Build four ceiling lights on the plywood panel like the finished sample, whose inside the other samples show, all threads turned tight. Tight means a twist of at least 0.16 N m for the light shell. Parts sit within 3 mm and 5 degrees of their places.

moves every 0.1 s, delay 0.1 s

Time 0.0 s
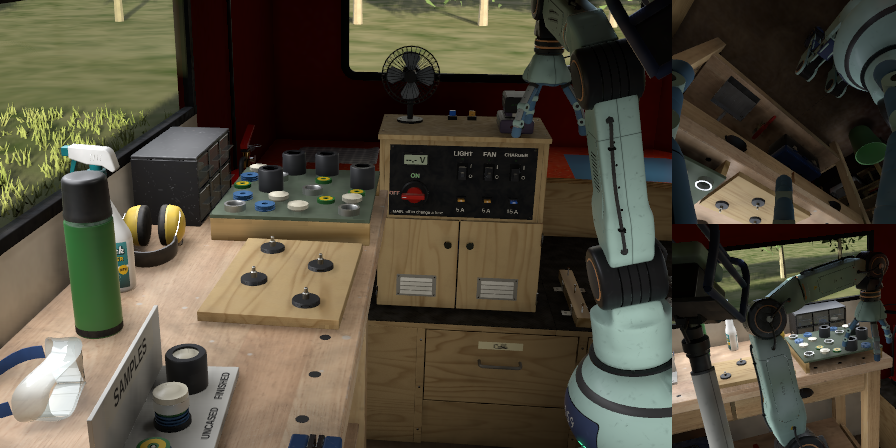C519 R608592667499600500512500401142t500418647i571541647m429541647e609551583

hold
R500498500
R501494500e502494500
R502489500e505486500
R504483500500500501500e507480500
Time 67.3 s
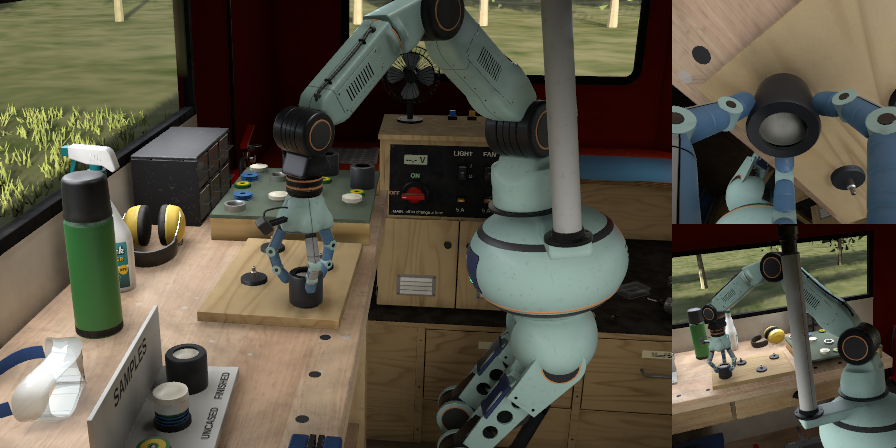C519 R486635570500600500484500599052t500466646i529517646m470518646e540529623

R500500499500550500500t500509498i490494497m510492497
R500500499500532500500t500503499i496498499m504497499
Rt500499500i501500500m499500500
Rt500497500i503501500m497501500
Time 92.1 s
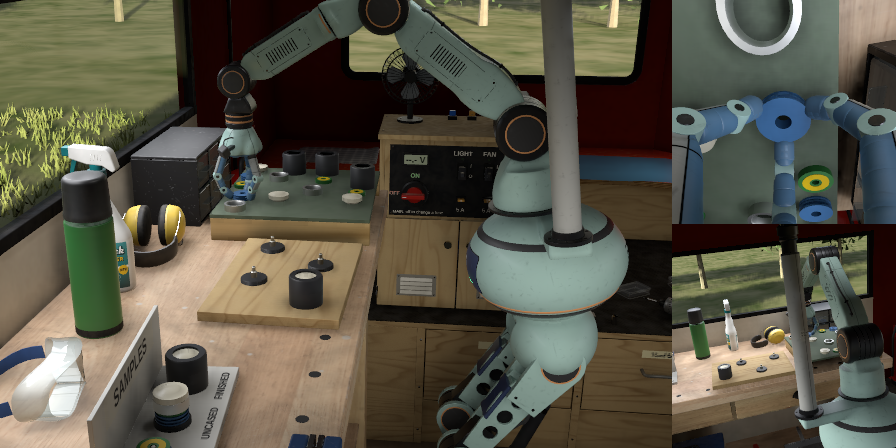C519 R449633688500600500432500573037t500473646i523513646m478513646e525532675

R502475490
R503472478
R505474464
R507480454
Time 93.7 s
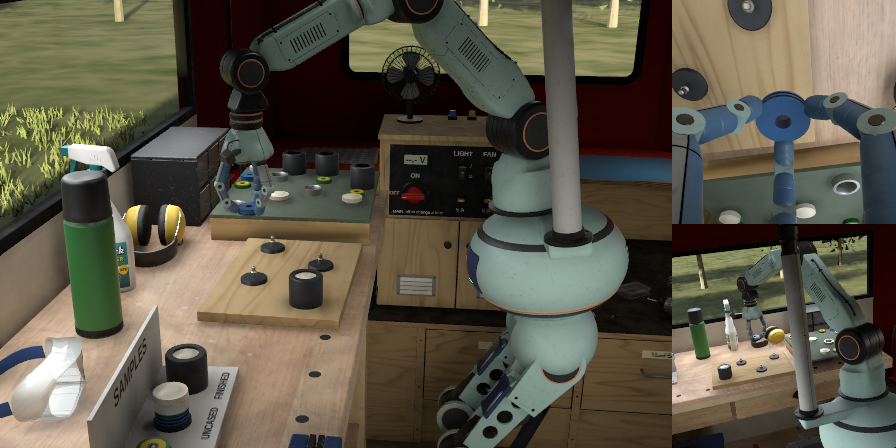C519 R459618612500600500432500573037t500472646i523513646m478513646e534524645

R507517454
R506521465
R503521479
R501518491
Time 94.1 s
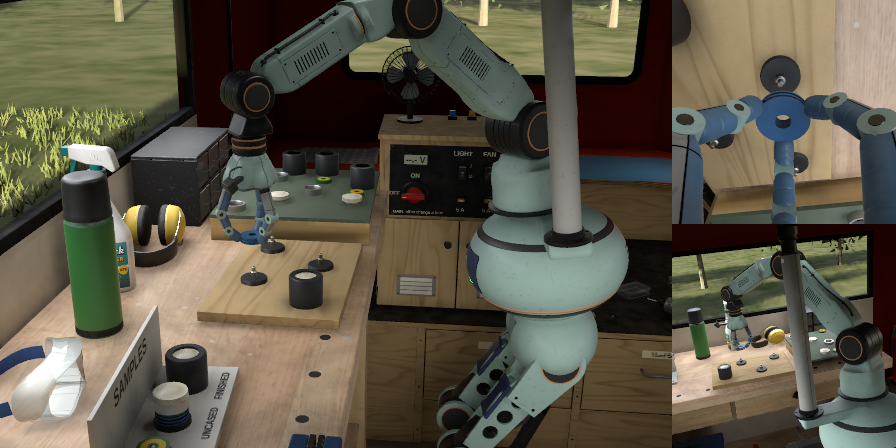C519 R462624596500600501432500573037t500472646i523513646m478513646e532530635

R500513497
R500508499
hold
hold
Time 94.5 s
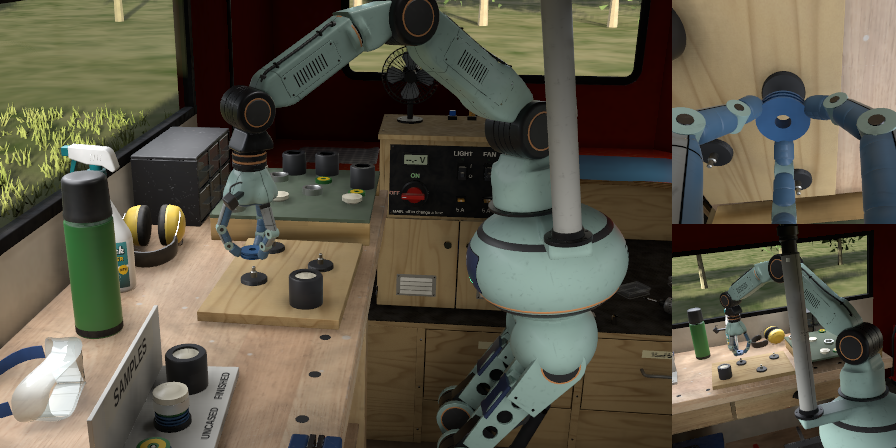C519 R462631593500600500432500573037t500472646i523513646m478513646e530533633

hold
R500502501
R500506502
R500510501
R500511501
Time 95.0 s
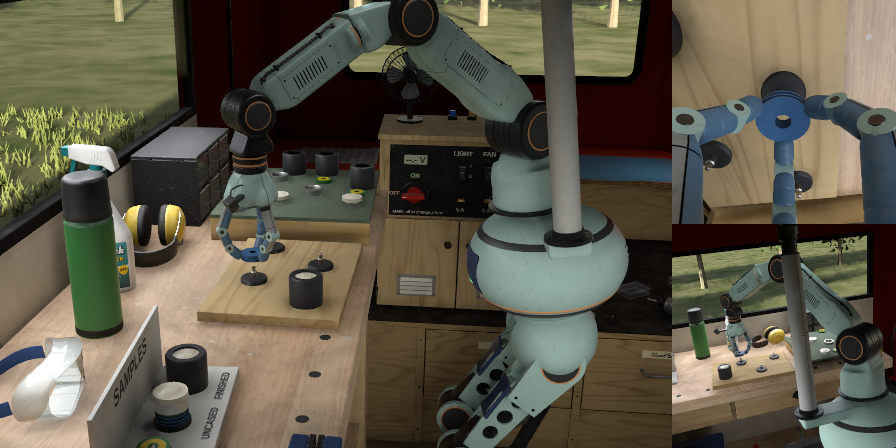C519 R462632594500600500432500573037t500472646i523513646m478513646e530533633

R500510500
R500508500
R500508500
R500508500
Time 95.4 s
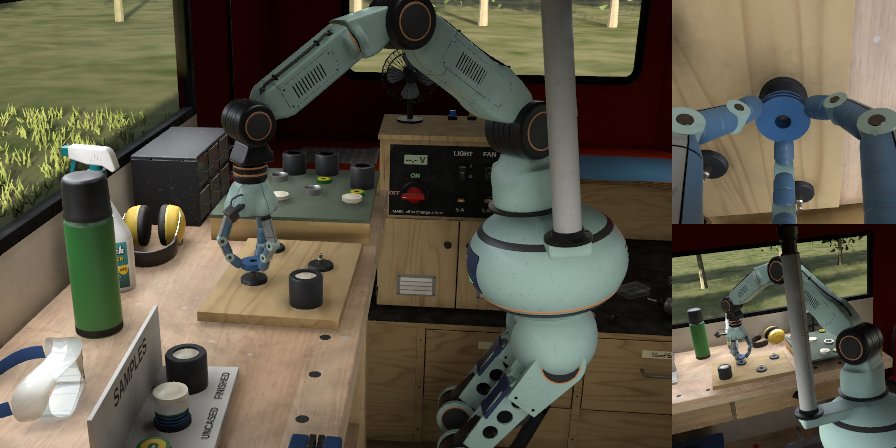C519 R462636594500600500432500573037t500472646i523513646m478513646e529534633

R500508500m510492495
R500507500
R500507500
R500506500
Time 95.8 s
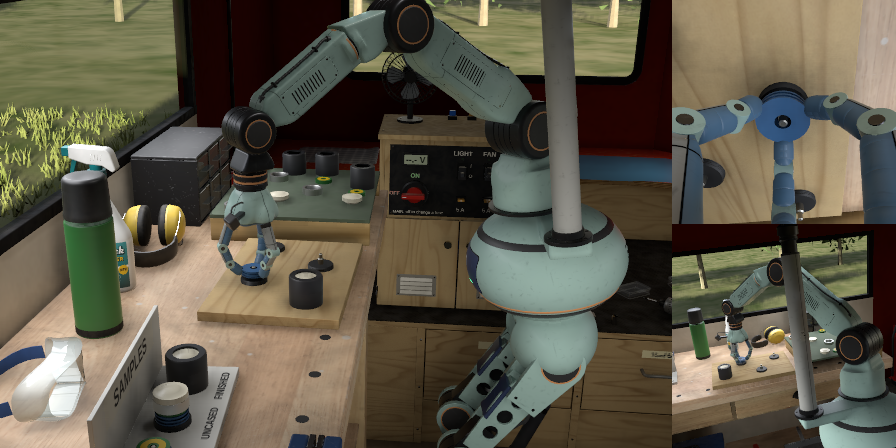C519 R462640594500600500432500573037t500472646i523513646m478512646e528536632

hold
hold
hold
Rt500504499i496497499m505496498
Rt500500499i499500500m501500500
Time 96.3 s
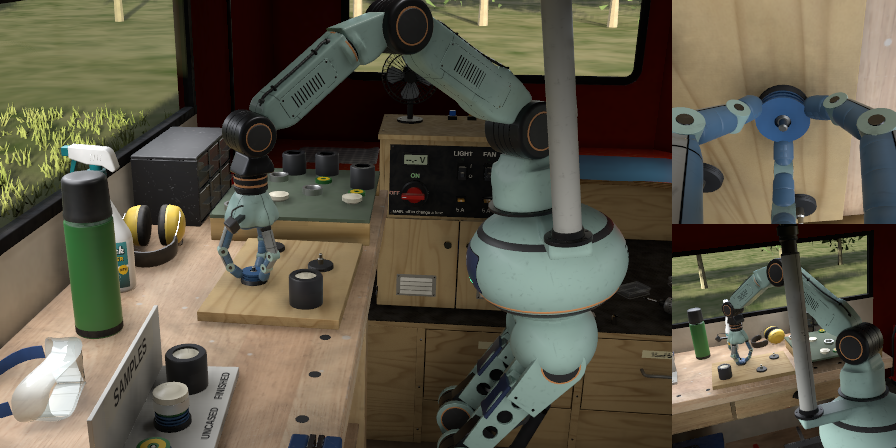C519 R462641594500600500432500573037t500472646i523513646m478512646e528536632

Rt500498500i502501500m498501500
Rt500496500i504502500m497502500
Rt500495501i505503500m493504500
hold
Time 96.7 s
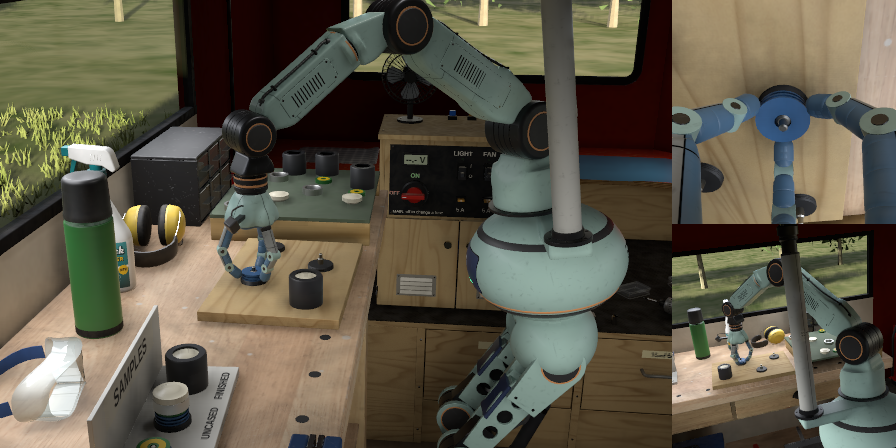C519 R462641594500600500432500573042t500470646i525514646m476513647e528536632

Rt500498500
hold
R500497500
R500492500
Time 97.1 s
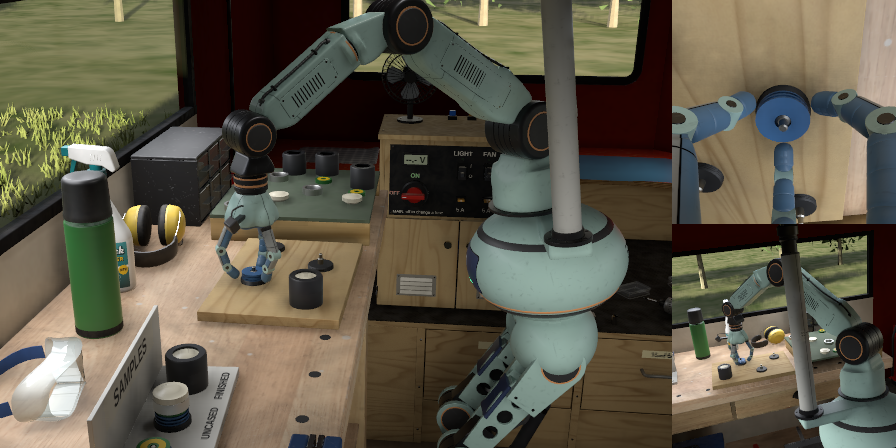C519 R462641594500600500432500573052t500466646i529516646m470517647e528536632

R500483501t500502500i497499500m504498499
R499472504500499500500t500506499i493496498m508496498
R498466514500497500500t500502500i498499500m503499500
R496464529500494500500t500499501i502501501m498501501
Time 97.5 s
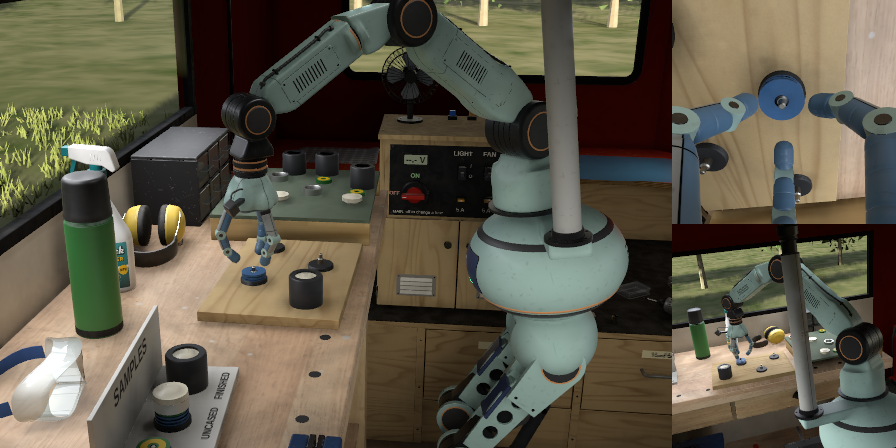C519 R462632595500600500431500572043t500469646i525514646m475514646e530533634

R494470542500492499500t500498501
R493478548500490499500
R492485551501489500500
R492489553501489500500
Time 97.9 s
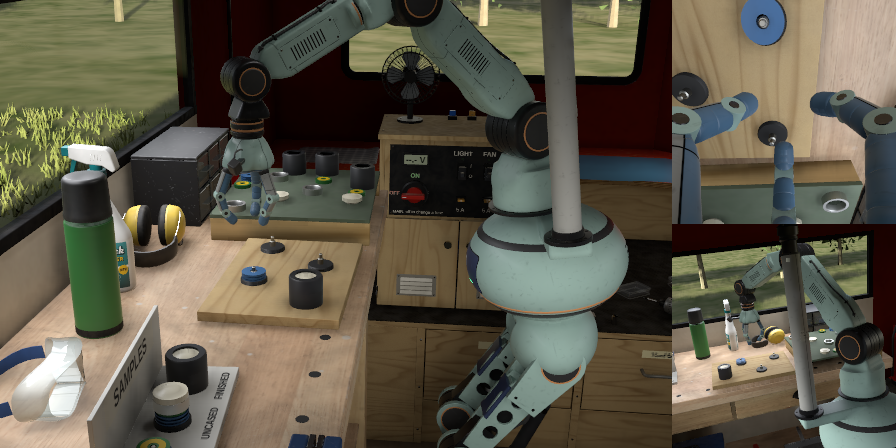C519 R459620614500600499422500562049t500468647i528516647m472516647e533525643

R492492554501489499500
R492494554500489499500
R492496554500489500500
R492498554501489500500
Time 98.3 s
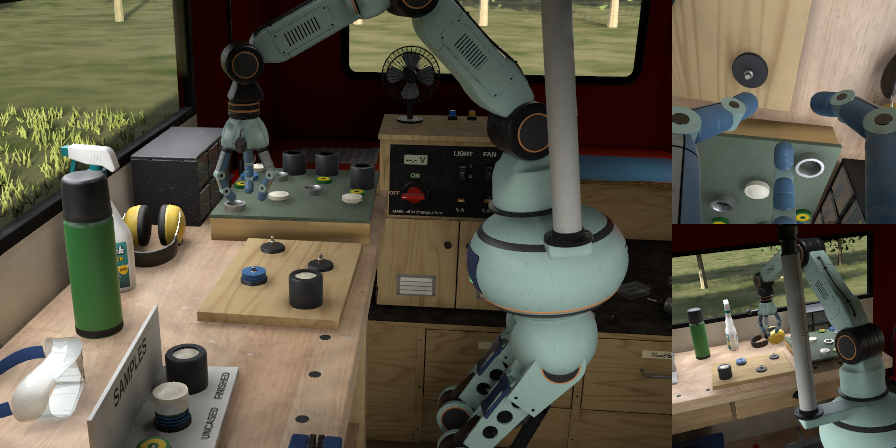C519 R456617637500600499412501548049t500468647i528516647m472516647e535522654

R492499553501489500500
R492500554501489500500
R492501554501489500500
R492501555500489500500
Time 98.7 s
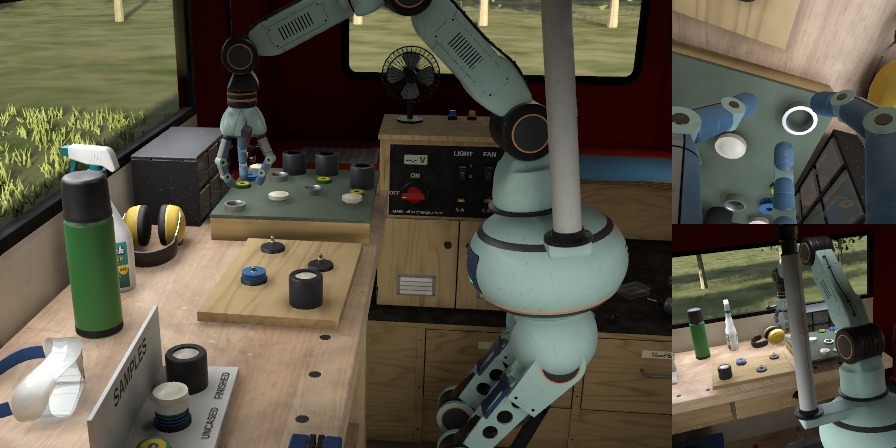C519 R453616661500600500405500533049t500468647i528516647m472516647e534521663

R492502554500489500500
R492503554501489500500
R492504554501489500500
R492506553501489500500
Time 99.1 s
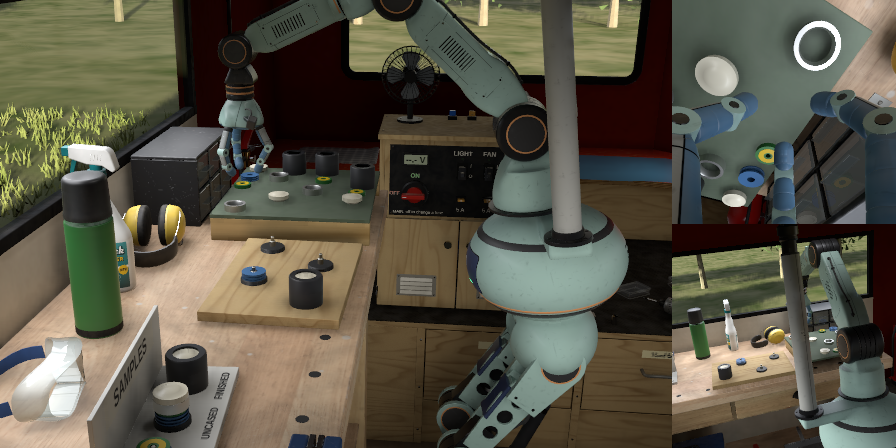C519 R449617685500600500401500516049t500468647i528516647m472516647e531525672

R492509551501490500500
R493512547500491500500
R495515537500492500500
R497517523501495500500
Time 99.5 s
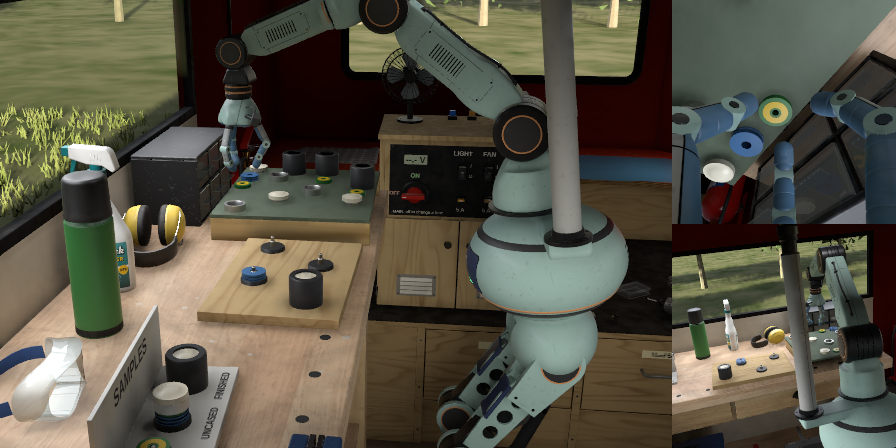C519 R447621707500600499400500501049t500468647i528516647m472516647e526532682

R498515511501498500500
R499511504
R500506500
hold
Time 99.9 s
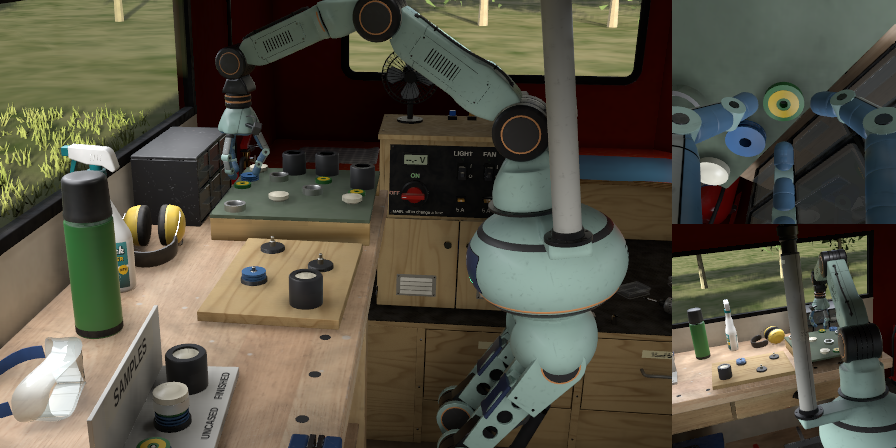C519 R446627711501600500400501498049t500468647i528516647m472516647e524536686

R500500500
hold
hold
R500504500
R500508500
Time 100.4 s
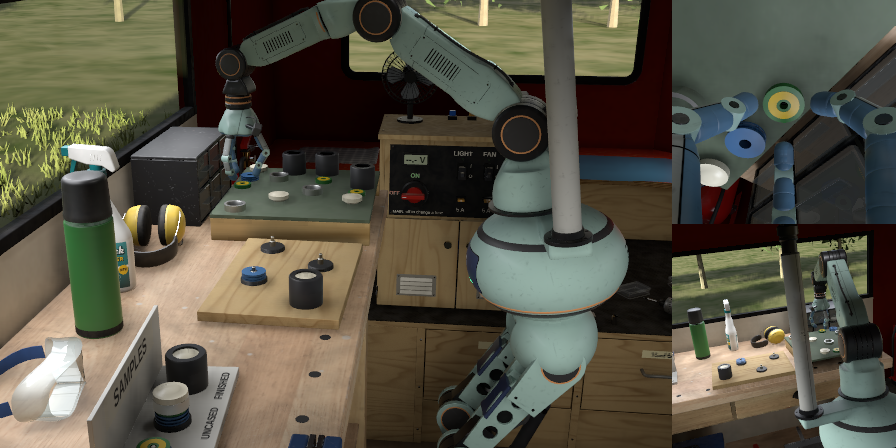C519 R446628711500600500400500498049t500468647i528516647m472516647e524536686

R500513500
R500515500
R500512500
R500507500
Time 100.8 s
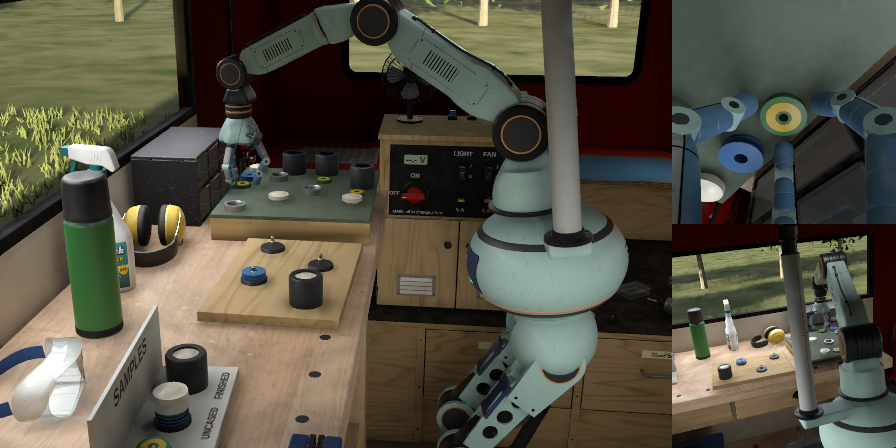C519 R446632711501600500400501498049t500468647i528516647m472516647e522538686

hold
hold
R500504500t500506500i496498500m505497500
hold
Rt500506500
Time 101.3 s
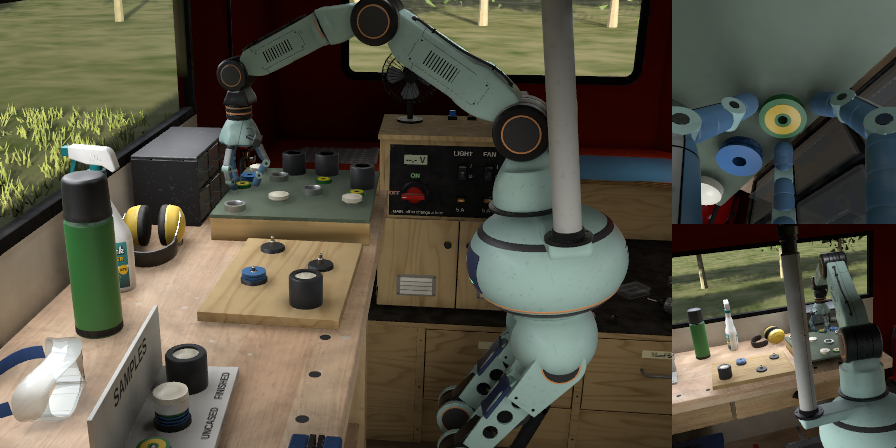C519 R446633711500600500400500498048t500469647i528516647m472516647e522538686

Rt500506500i495498500m505498500
Rt500506500i496498500m505498500
Rt500506500i496498500m505497500
Rt500503500i496497500m505497500
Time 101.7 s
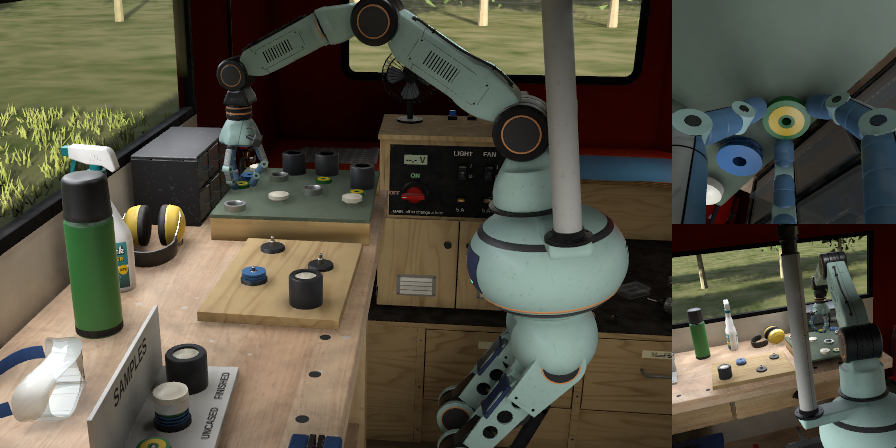C519 R446633711500600500400500498037t500476647i524514647m476514647e522538686

Rt500503498i496498498m504497498
Rt500507497i492495497m508495497
Ri491495496m509495496
R501501500t500507497
R501496500
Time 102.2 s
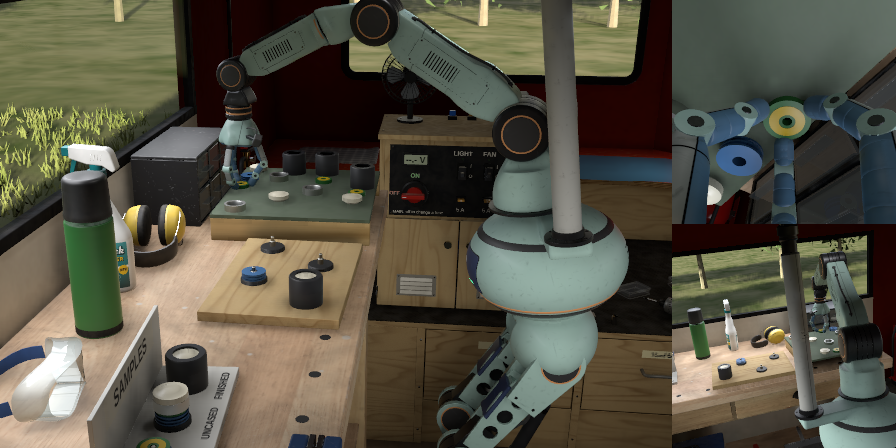C519 R446633711500600500400500498034t500478647i523513646m478513646e522538686

R501486496
R501475490
R503471478
R506475464
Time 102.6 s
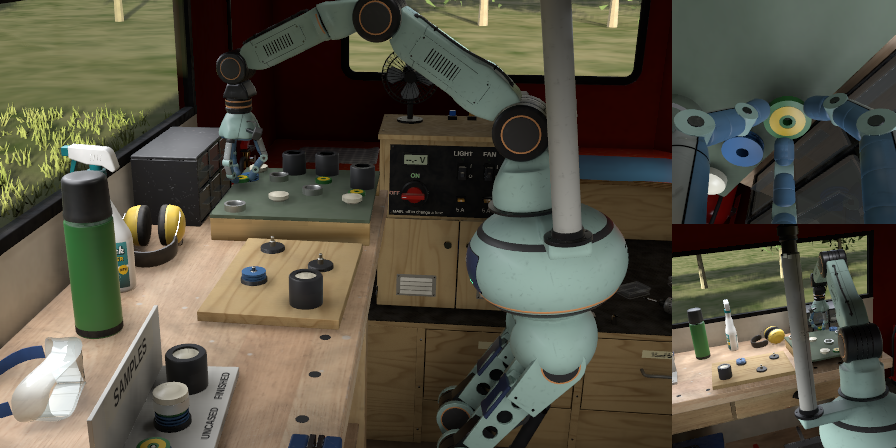C519 R446628709500600500400500498033t500478646i523513646m478513646e524535685

R507480453
R507486449
R507490447
R507493447
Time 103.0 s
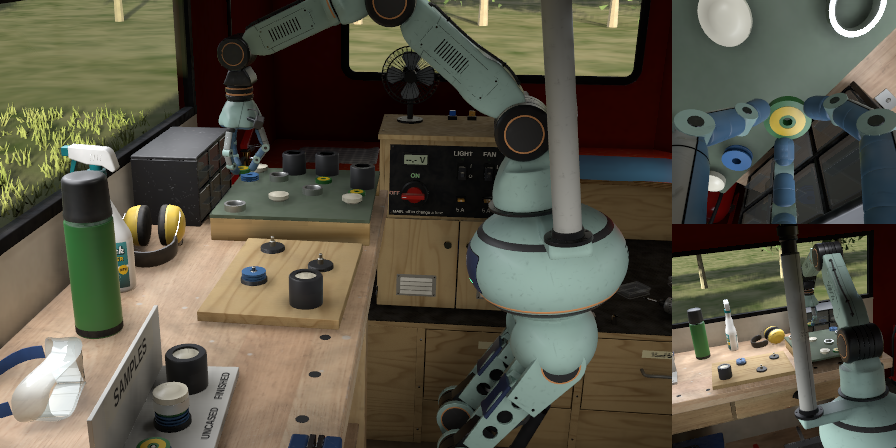C519 R449619691500600500400500498033t500478646i523513646m478513646e529527676

R508495448
R508497446
R508498447
R507499447
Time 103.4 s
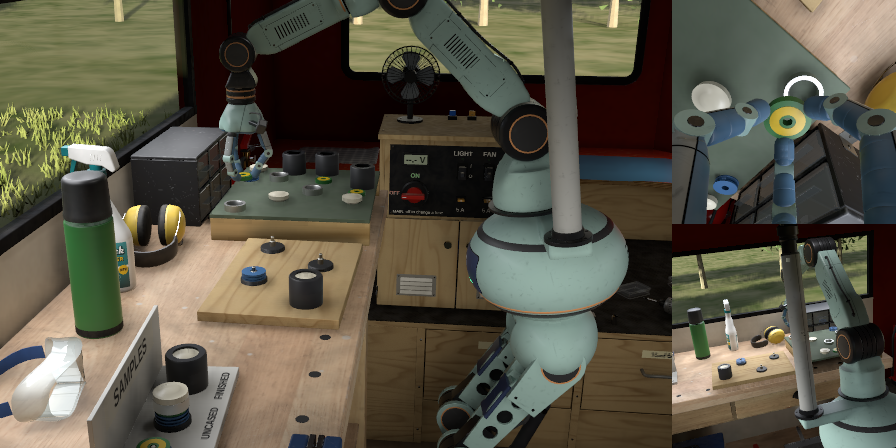C519 R452616667500600501400500498033t500478646i523513646m478513646e533522666

R507499446
R508500446
R508501447
R508502447
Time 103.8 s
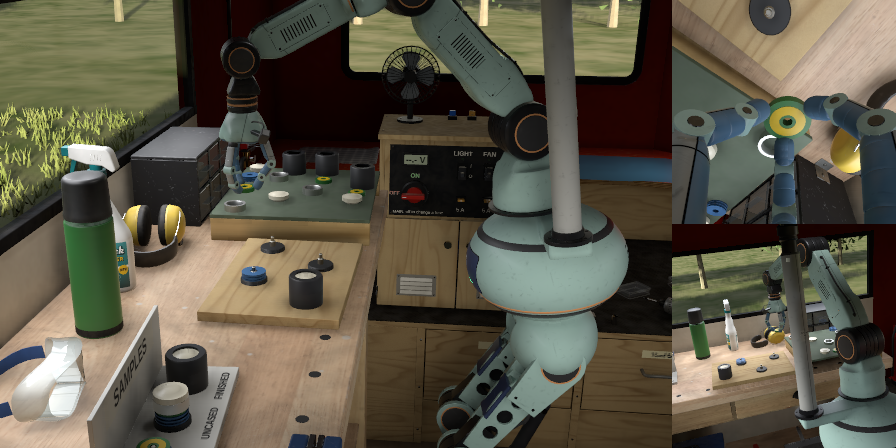C519 R455616644501600500400501498033t500478646i523513646m478513646e534521657

R507504447499500501500
R507505448
R508507448
R508510448
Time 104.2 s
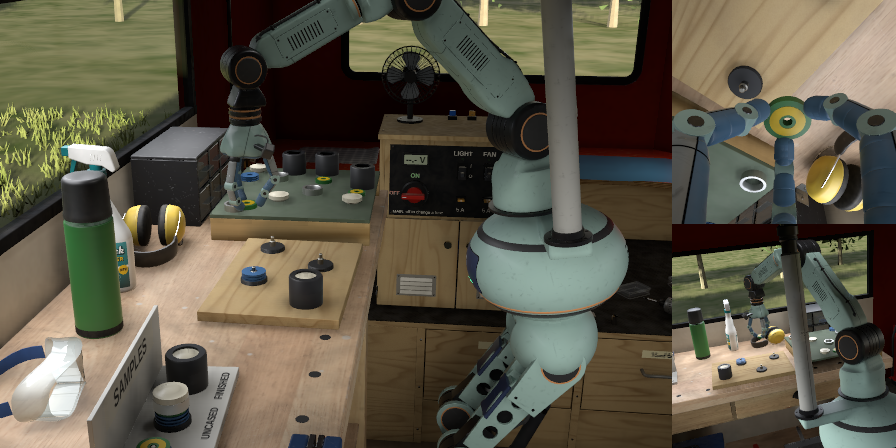C519 R458618620500600500400500498033t500478646i523513646m478513646e534523648

R507515450
R507519455
R505522466
R503522480
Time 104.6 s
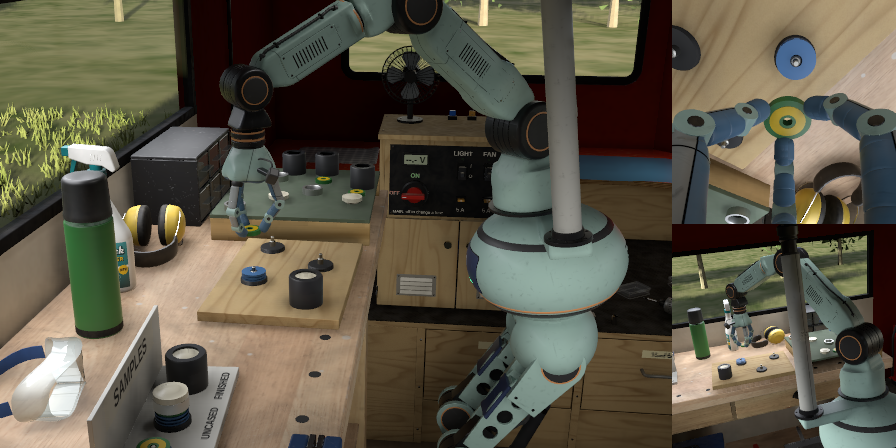C519 R461624599500600500400500498033t500478646i523513646m478513646e532529637

R501518491
R501512497
R501508500
hold
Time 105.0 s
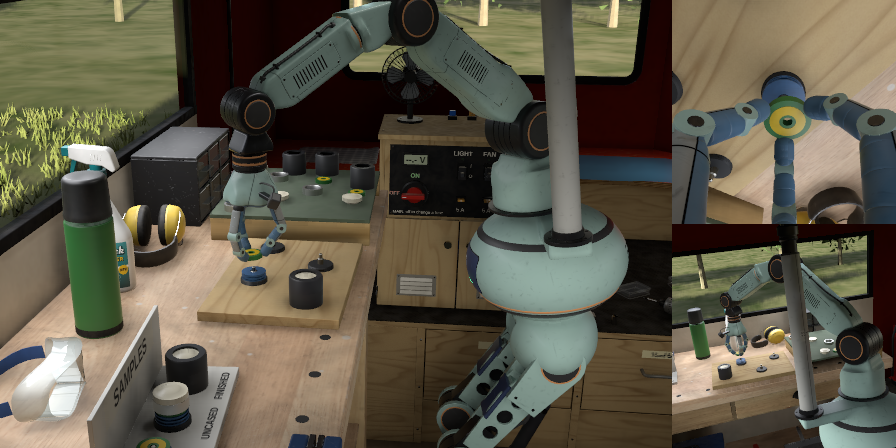C519 R462632593500600500400500498033t500478646i523513646m478513646e530533633

hold
hold
R501503500
R502506501
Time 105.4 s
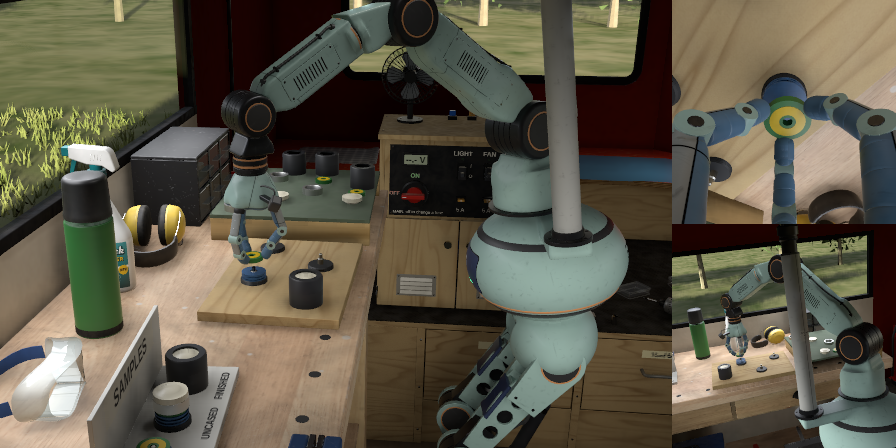C519 R462632593500600500400500498033t500478646i523513646m478513646e530533633

R501507501
R500507500
R500507500
R500507500
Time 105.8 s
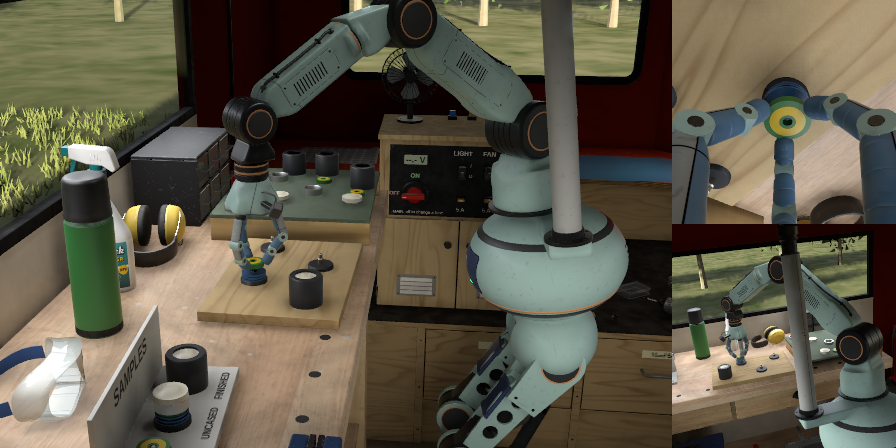C519 R463635593500600500400500498033t500478646i523513646m478513646e529534633

R500506500
R500506500t500506498m509497497
hold
hold
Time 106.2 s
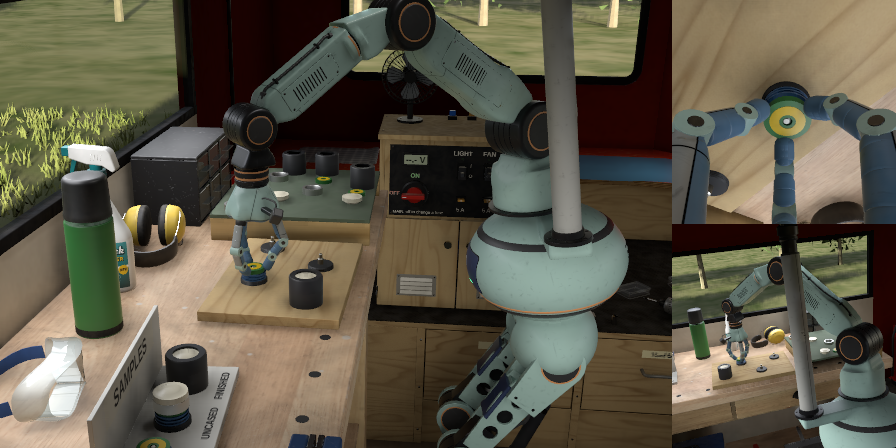C519 R463638594500600500400500498033t500478646i523513646m478513646e529535633

hold
Rt500504499i494496498m506497498
Rt500501499i498499499m502499499
Rt500499500i501501500m499501500
Rt500497500i503502500m497502500
Rt500495500i504503500m496503500
Rt500490500i506504500m493503500
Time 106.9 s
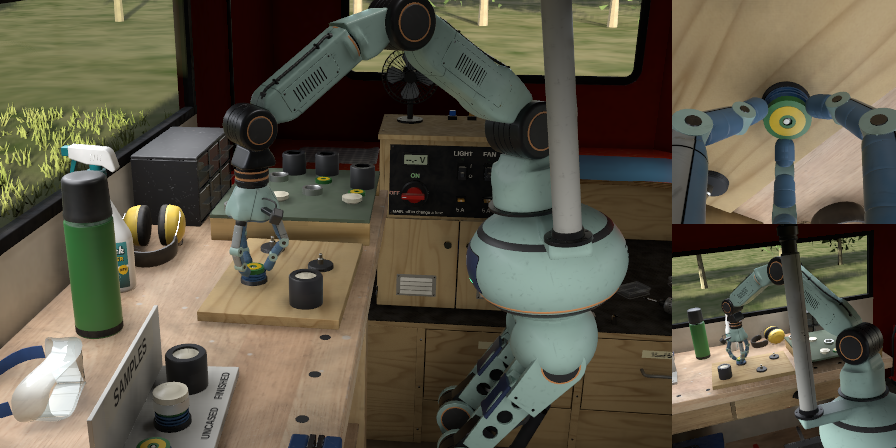C519 R463638594500600500400500498038t500476647i525514646m476514646e529535633

Rt500492500i503502500m496502500
Ri501500500
R500499500t500499500i499499500
R500495500
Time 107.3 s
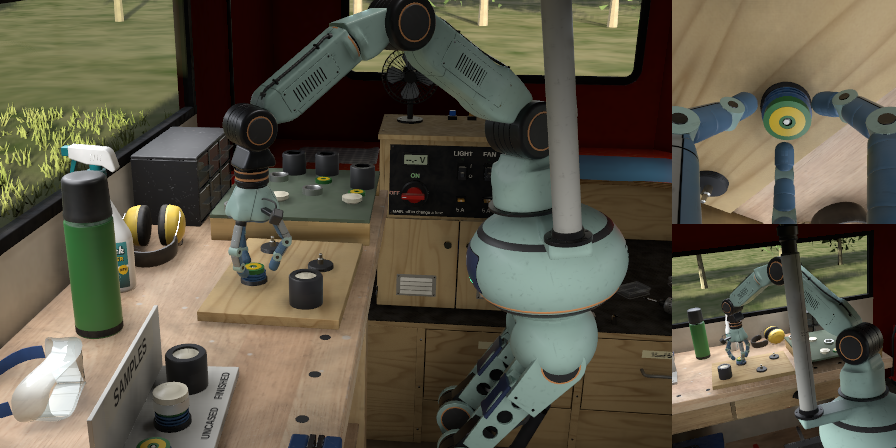C519 R463638593500600500400500498050t500467647i529517646m472517647e529535633

R500489500t500498500i502501500m498501500
R500479502
R499470506
R496465518
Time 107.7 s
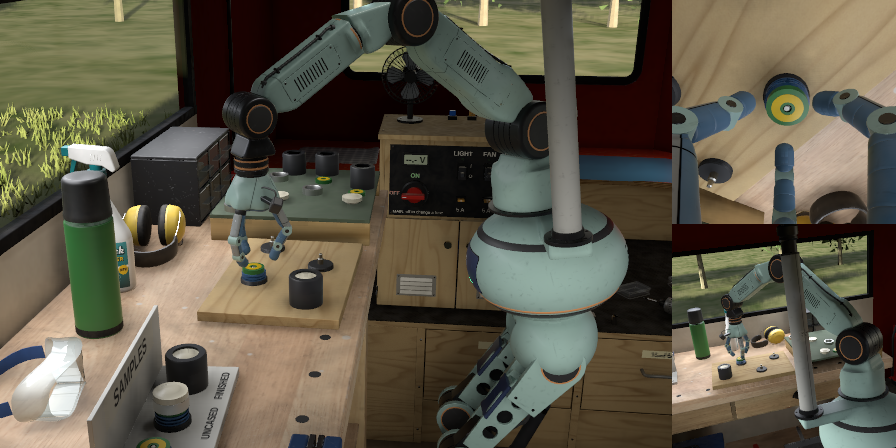C519 R463631594500600500400500498053t500466647i530517646m470518647e530533634

R493467531
R490475541
R488483547
R487489550
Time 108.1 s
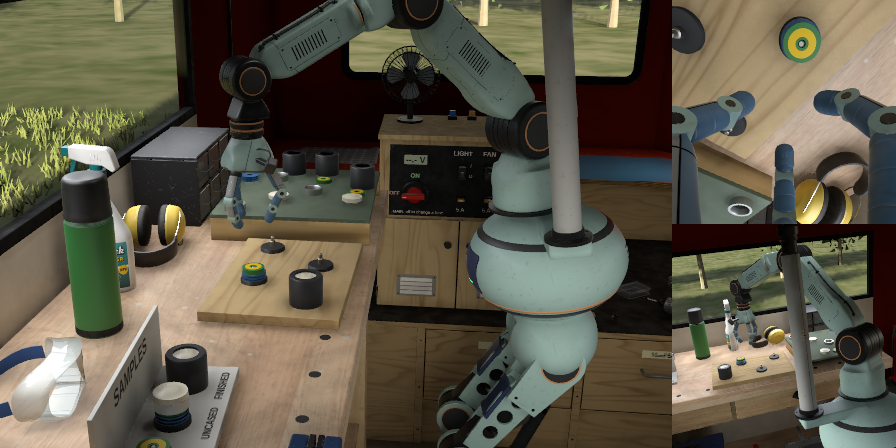C519 R459619608500600499400500498054t500465647i531518646m470518647e533526641

R487493550
R488497550
R488499551
R487501550
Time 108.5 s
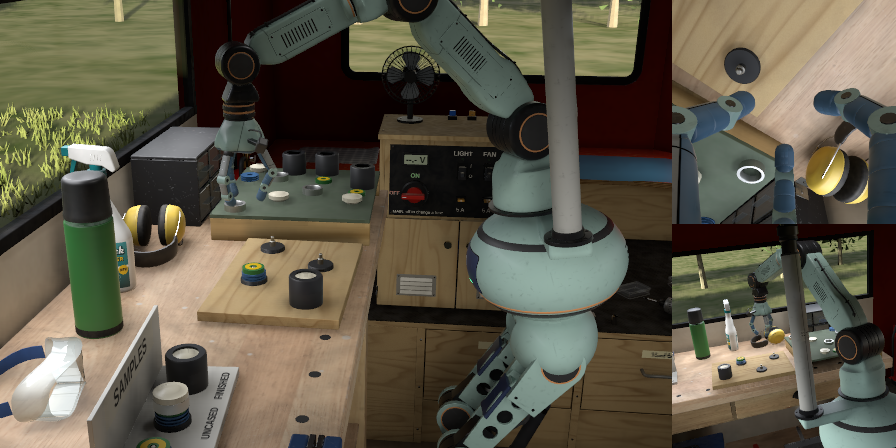C519 R454616631500600499400500498054t500465647i531518646m470518647e533524651

R487502551
R488505550
R488507549501500500500
R489512545
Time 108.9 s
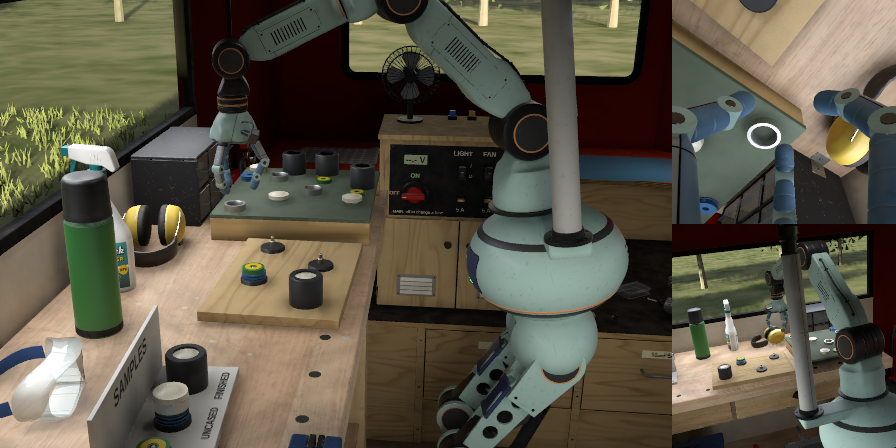C519 R449618653500600499400500498054t500465647i531518646m470518647e530525660

R490516538
R493518525
R497517513
R499514504
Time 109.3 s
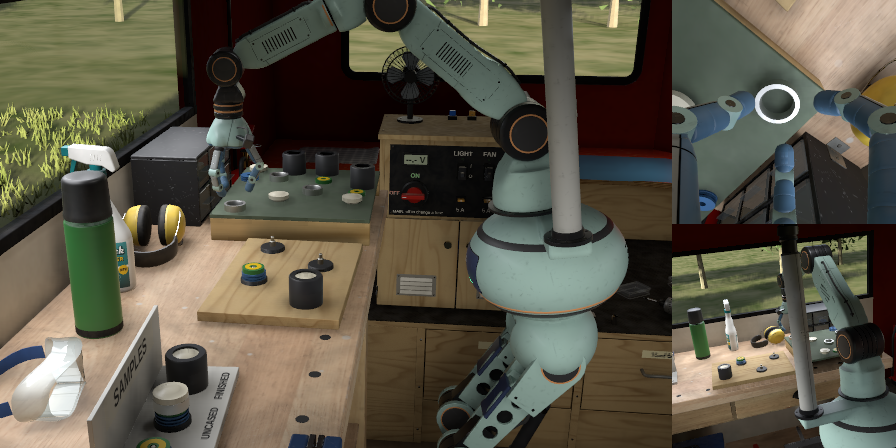C519 R445624667500600500400500498054t500465647i531518646m470518647e526529666

R500508501
R500503500
hold
hold
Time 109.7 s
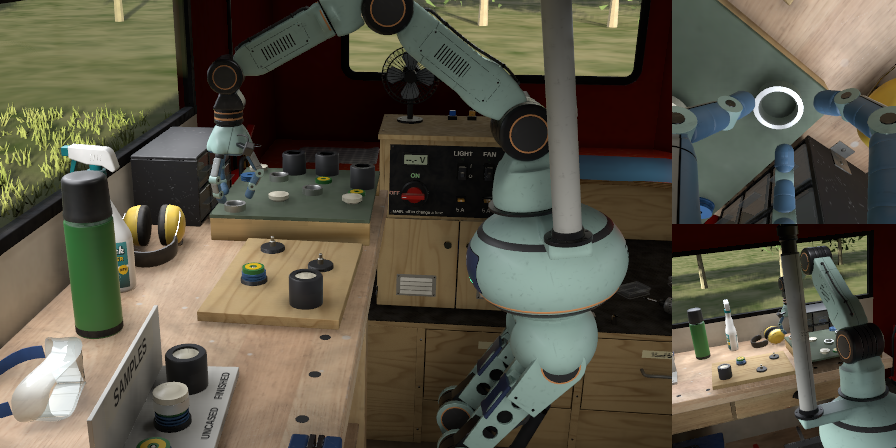C519 R445627668500600500400500498054t500465647i531518646m470518647e525531667

R502503501
R503506502
R503510502
R501513501
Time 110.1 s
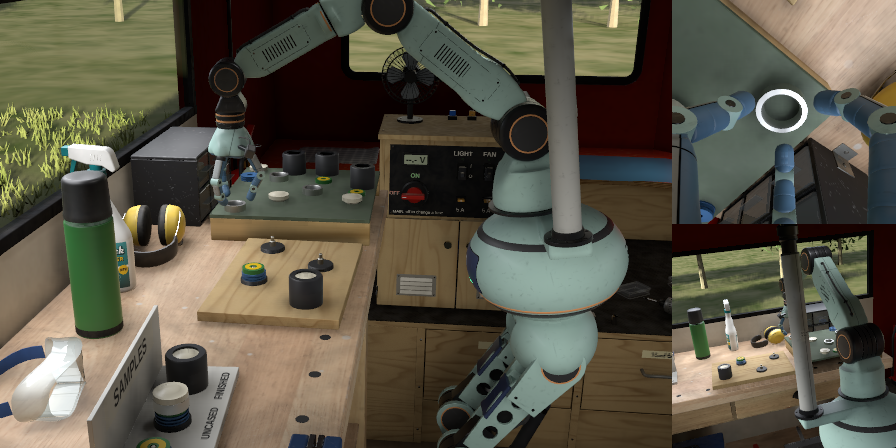C519 R446629668500600500400500498054t500465647i531518646m470518647e525531667

R500511500
R500507500
R500503500
R500501500
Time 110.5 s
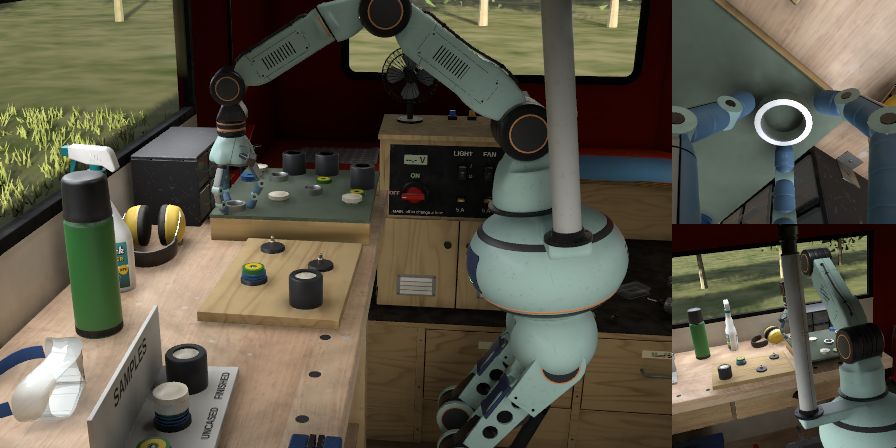C519 R446633669500600500400500498054t500465647i531518646m470518647e524532667

Rt500505500i496498500m504497500
hold
Rt500505500m504497500
Rt500505500i496498500m504498500
Rt500505500i496498500m504498500
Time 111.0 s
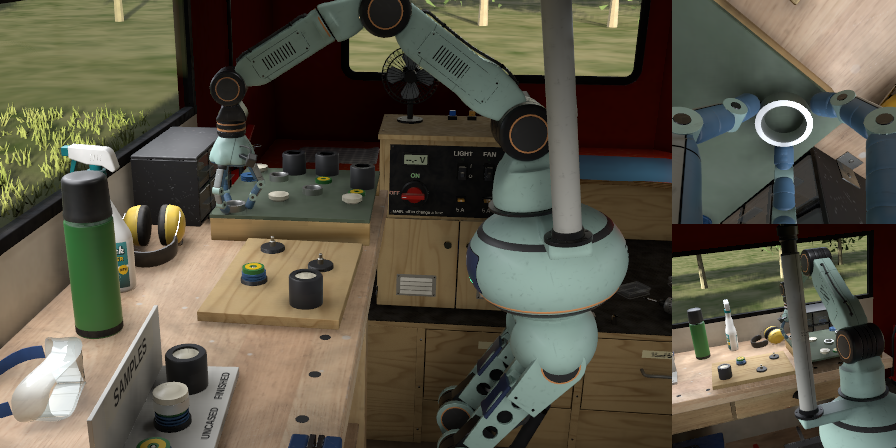C519 R446633668500600500400500498046t500470647i528516646m473515647e524532667

Rt500502500m504498500
Rt500502499i497498499m504498499
Rt500506498i493496498m508495497
Rt500509497i489493496m512493495
Rt500509497m511493495
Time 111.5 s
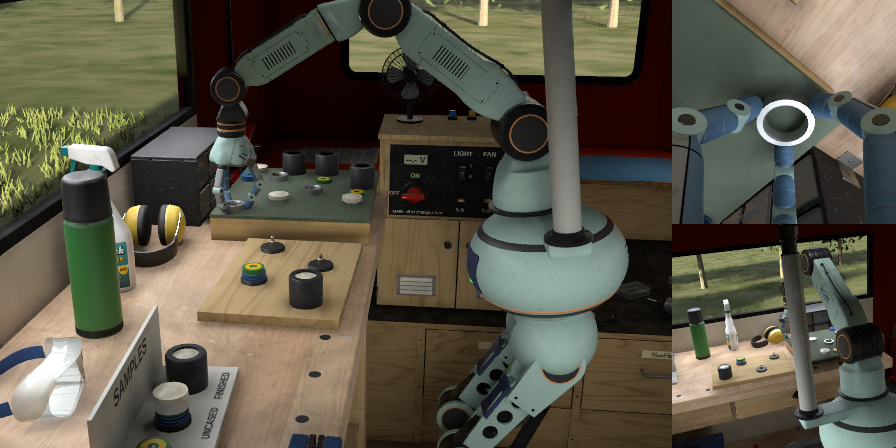C519 R446633669500600500400500498042t500472647i526515647m475514647e524532667

R500500500
R500495500m510494496
R500489499
R501480495
